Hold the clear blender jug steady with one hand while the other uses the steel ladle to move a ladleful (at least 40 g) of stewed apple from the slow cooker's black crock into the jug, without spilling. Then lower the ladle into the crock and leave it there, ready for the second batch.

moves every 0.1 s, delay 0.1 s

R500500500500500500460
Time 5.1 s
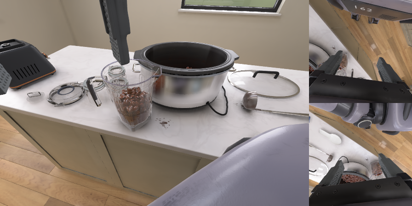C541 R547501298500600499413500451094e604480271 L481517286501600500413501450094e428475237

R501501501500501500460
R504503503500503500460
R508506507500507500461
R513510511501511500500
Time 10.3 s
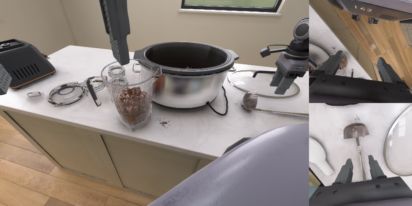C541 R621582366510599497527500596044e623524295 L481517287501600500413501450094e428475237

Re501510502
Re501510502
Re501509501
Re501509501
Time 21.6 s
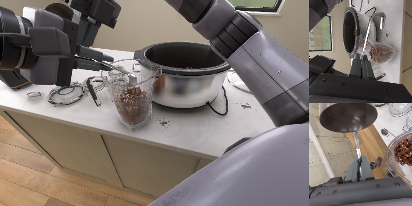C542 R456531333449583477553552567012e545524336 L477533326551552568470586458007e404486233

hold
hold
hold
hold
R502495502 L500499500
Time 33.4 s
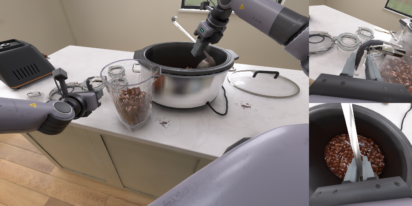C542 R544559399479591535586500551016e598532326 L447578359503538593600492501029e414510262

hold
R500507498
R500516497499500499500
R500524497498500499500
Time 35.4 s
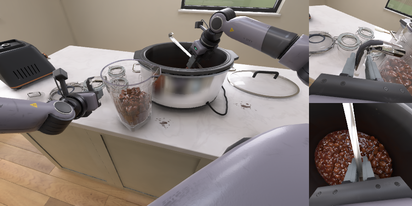C541 R542574401478590537586500551016e599536326 L447579359502538593600492501029e415510263

hold
hold
hold
hold
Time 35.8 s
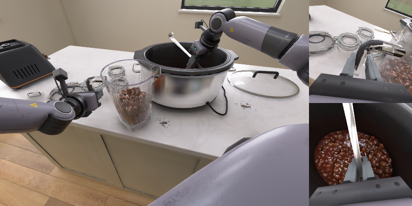C541 R542575401478590536586500551016e599536326 L447579359502538593600492501029e415510263

hold
hold
hold
hold
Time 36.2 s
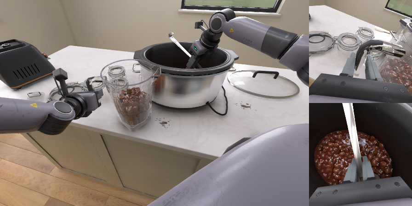C541 R542575401478590536586500551016e599536326 L447579359502538593600492501029e415510263

hold
hold
hold
hold
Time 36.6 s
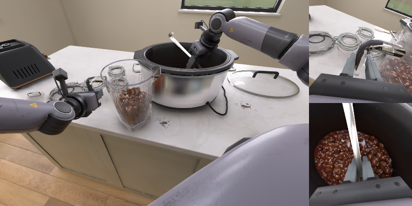C541 R542575401478591536586500551016e599536326 L447579359502538593600492501029e415510263

hold
hold
hold
hold
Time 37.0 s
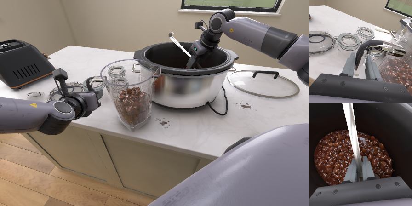C541 R542575401478591536586500551016e599536326 L447579359502538592600492501029e415510263

hold
hold
hold
hold
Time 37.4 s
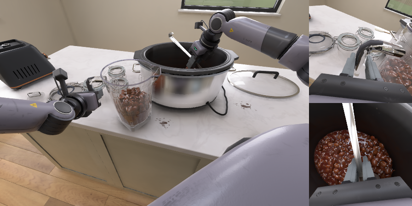C541 R542575401478591536586500551016e599536326 L447579359502538592600492501029e415510263

hold
hold
hold
hold
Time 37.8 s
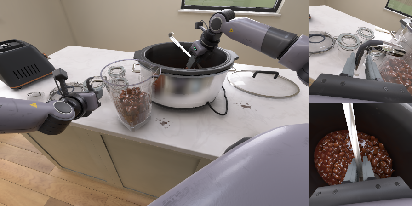C541 R542575401478591536586500551016e599537326 L447579359502538592600492501029e415510263

hold
hold
hold
hold
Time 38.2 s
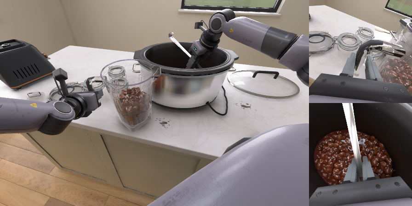C541 R542575401478591536586500551016e599537326 L447579359502538592600492501029e415510263

hold
hold
hold
hold
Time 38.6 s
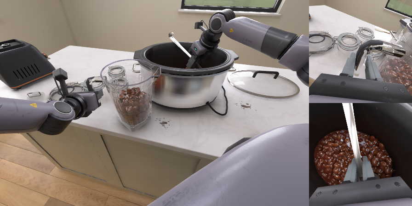C541 R542575401478591536586500551016e599537326 L447579359502538592600492501029e415510263

hold
hold
hold
hold
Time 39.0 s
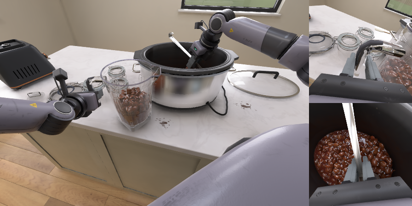C541 R542575401478591536586500551016e599537326 L447579359502538592600492501029e415510263

hold
hold
hold
hold
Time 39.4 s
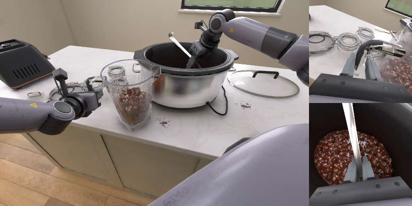C541 R542575401478591536586500551016e599537326 L447579359502538592600492501029e415510263

hold
hold
hold
hold
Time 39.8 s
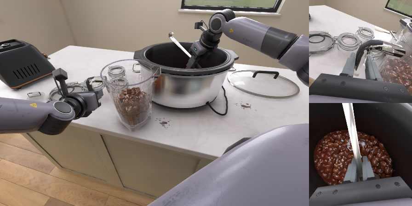C541 R542575401478591536586500551016e599537326 L447579359502538592600492501029e415510263

hold
hold
hold
hold
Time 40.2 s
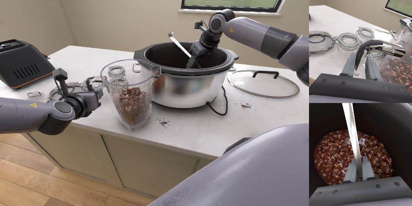C541 R542575401478591536586500551016e599537326 L447579359502538592600492501029e415510263

hold
hold
hold
hold
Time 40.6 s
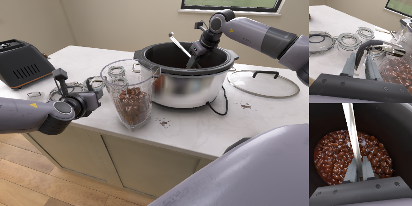C541 R542575401478591536586500551016e599537326 L447579359502538592600492501029e415510263

hold
hold
hold
hold
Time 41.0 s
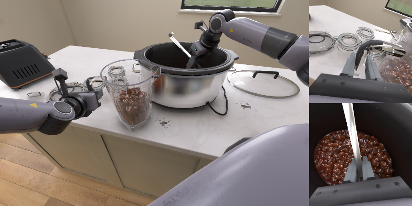C541 R542575401478591536586500551016e599537326 L447579359502538592600492501029e415510263

hold
hold
hold
hold
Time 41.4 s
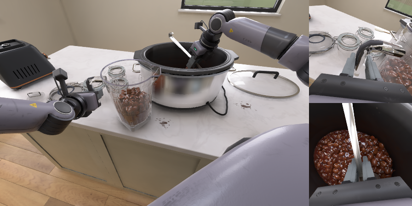C541 R542575401478591536586500551016e599537326 L447579359502538592600492501029e415510263

hold
hold
hold
hold
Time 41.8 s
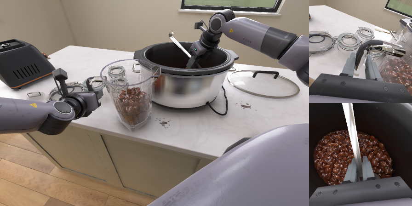C541 R542575401478591536586500551016e599537326 L447579359502538592600492501029e415510263

hold
hold
hold
hold
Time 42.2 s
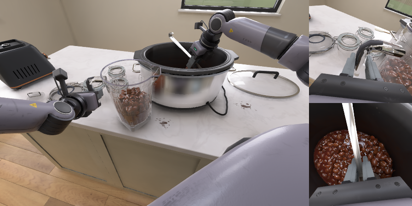C541 R542575401478591536586500551016e599537326 L447579359502538592600492501029e415510263

hold
hold
hold
hold
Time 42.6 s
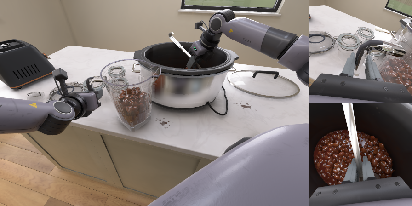C541 R542575401478591536586500551016e598537326 L447579359502538592600492501029e415510263

hold
Re498510501 Le497501499
Re496515502
Re496515502
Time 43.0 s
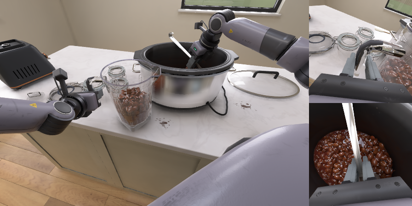C541 R542575401478591536586500551016e598538326 L447579359502538592600492501029e415510263

Re496516501
Re495516502
Re494516502
Re494517501
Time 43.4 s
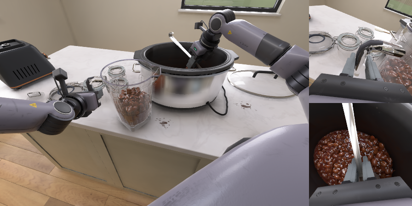C541 R542575401478591536586500551016e597544326 L447578359502538592600492501029e415509263

Re493517501
Re491517502
R501504501e490518502
Re489519502
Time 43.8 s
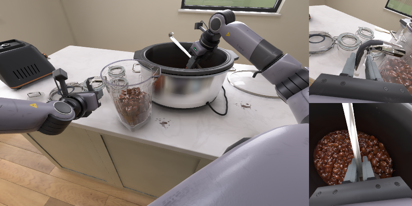C541 R542575401478591536586500551016e594551327 L447579359502538592600492501029e415510263

R500504502500501500500e490517501
R499504505503501501500
R497504510506502503500
R495503516508504504500
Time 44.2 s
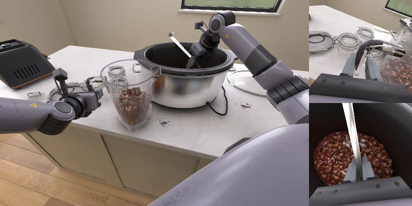C541 R542575402477589539586500551016e591557327 L447579359502538592600492501029e415510263

R493503520508505505500
R491503523507505504500
R490503524507505504500
R489504524507503504500
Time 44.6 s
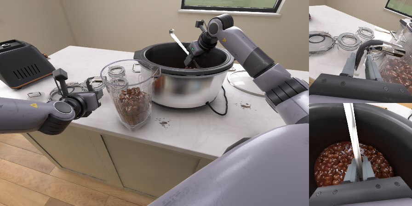C541 R539574410475583550589500545016e591558328 L447579359502538592600492501029e415510263

R489504523507501504500
R489504523507500504500
R490503522509500504500
R491502518511500505500
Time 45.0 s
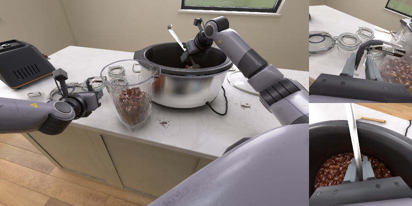C541 R536572417471575559590500544016e587559329 L447579359502538592600492501029e415510263

R494499513513501507500
R497496508515500508500
R500493503517500508500
R500488499518499508500
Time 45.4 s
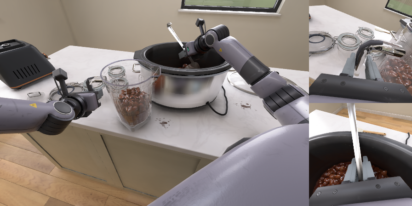C541 R534570420464559572590500544016e591562325 L447579359502538592600492501029e415510263

R501481495518498509500
R501475492517494509500
R501471490516492509500
R501468489515491509500
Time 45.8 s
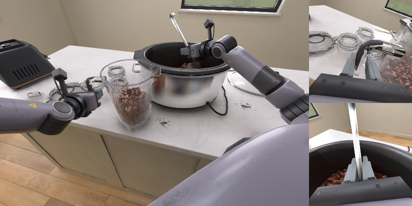C541 R535562418454535582587501549016e600564318 L447579359502538592600492501029e414510262

R500469487513489508500
R499470486511487507500e518485489
R499471487509486506500e512490492
R499472487506485506500e503500497
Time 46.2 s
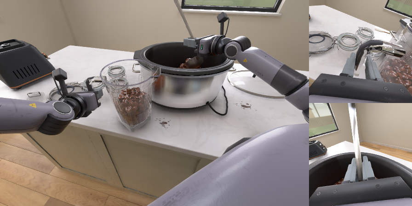C541 R535551413440516578580501561016e608560313 L447579359502538592600492501029e414510262

R498472487505483505500
R496473486505482505500
R496473486505483505500
R497479489504487504500
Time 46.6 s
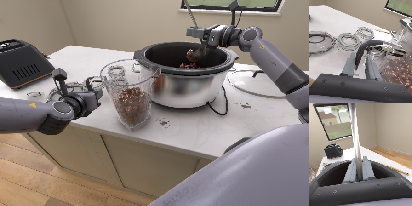C542 R534539407423505563563501578016e607563313 L447578359502538592600492501029e414510262

R498486492503491503500
R498494496
R499498499
hold
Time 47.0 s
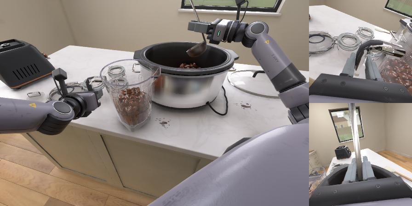C542 R534533404414499552552501586016e603565315 L447578359502538592600492501029e414510262

hold
hold
hold
hold
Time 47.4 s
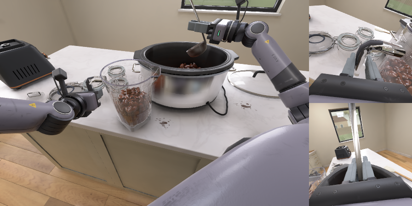C542 R534533404414499552552501586016e603565315 L447578359502538592600492501029e414510262

hold
hold
hold
hold
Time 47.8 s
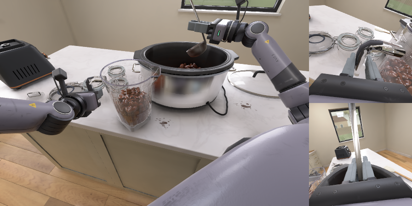C542 R534533404415499552552501585016e603565315 L447578359502538592600492501029e414510262

hold
hold
hold
hold
